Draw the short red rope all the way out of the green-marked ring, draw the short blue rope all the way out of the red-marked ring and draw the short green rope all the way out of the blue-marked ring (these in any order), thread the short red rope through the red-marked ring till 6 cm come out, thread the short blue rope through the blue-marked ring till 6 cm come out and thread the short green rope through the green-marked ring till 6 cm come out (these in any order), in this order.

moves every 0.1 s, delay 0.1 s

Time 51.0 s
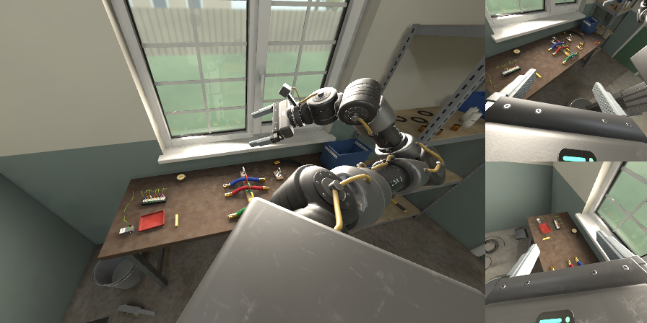C540 R507567371416546530512462592110e609571327 L384574284561549561573495432110e365551181

hold
hold
hold
R499499501
R497498503498501501500
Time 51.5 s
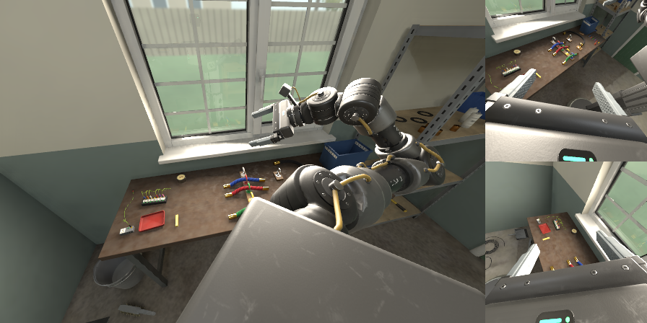C540 R507566371416546530512462592110e609571327 L384574284561549561573495432110e365550181

R493497506497502501500e499490506
R489495509495503502500e498484509
R484495512493503502500e497479512
R480495514491504503500e494478516
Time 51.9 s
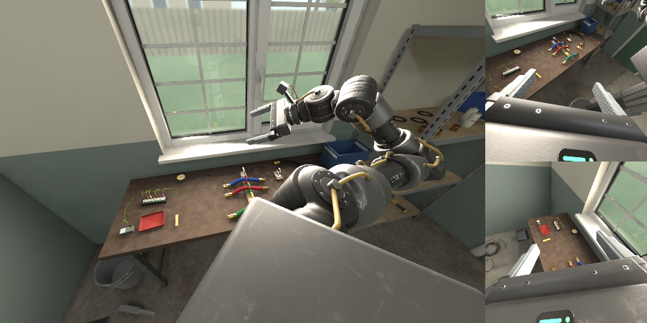C540 R504565374416546530515467593110e608566330 L384574284561549561573495432110e365550181

R475496517489505504500e492474518
R471498520487506505500e489472523
R467501522485508506500e486472525
R463506525482509506500e481472529
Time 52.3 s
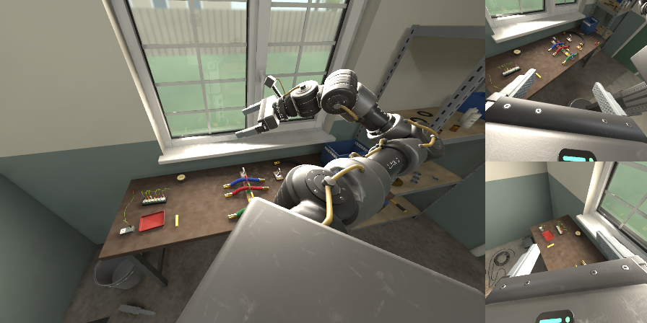C540 R495564381416546528522482596110e604556339 L384575284561549561573495432110e365551181

R460512526480511507500e475475531
R457520528478512507500e473476533
R457528528477514508500e469483533
R458537529475516508500e467487533
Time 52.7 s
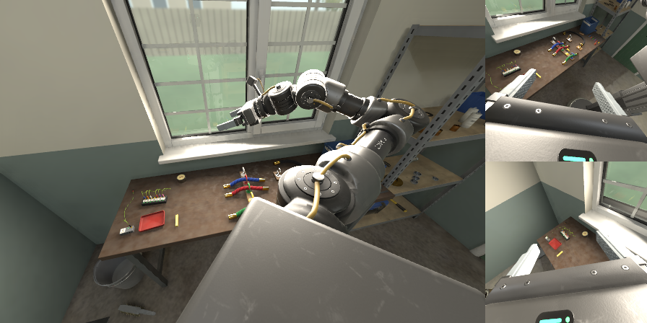C540 R482568390415546528534506594110e597549348 L384574284561549561573495432110e365550181

R460547528474518508500e462495534
R463557527473520507500e461500533
R469567525472522507500e460508531
R476576522472524507500e460515528
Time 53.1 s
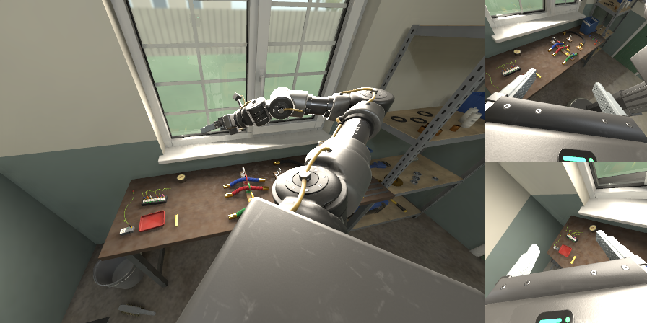C540 R465588402418547531553544573110e580546364 L384574284561549561573495432110e365550181

R485582518473525507500e464523524
R494588513474527506500e466530520
R503589510476529505500
R511586510480531505500
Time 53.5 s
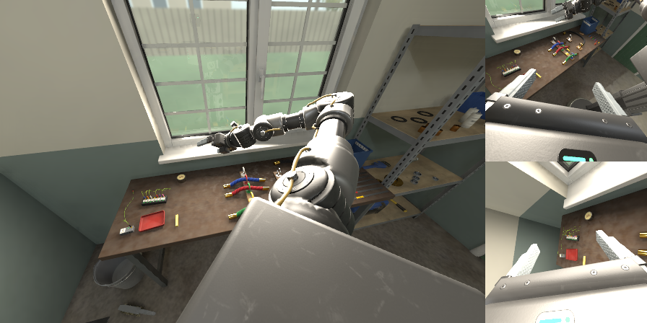C540 R460615408423552538564566539110e571553371 L384574284561549561573495432110e365550181

R520580511485534505500
R529574509489535505500e481541503
R538570504492536504500e487544498
R545565499493535503500e492544494
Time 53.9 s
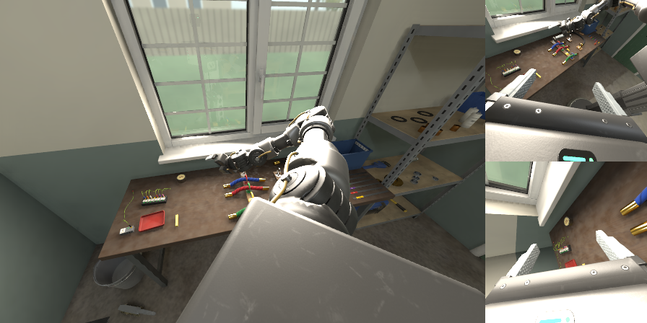C540 R468649412442557558564576490110e560571374 L384574284561549561573495432110e365550181

R548558495494532502500
R548551491495529501500
R546544488497525500500
R541536487498522500500
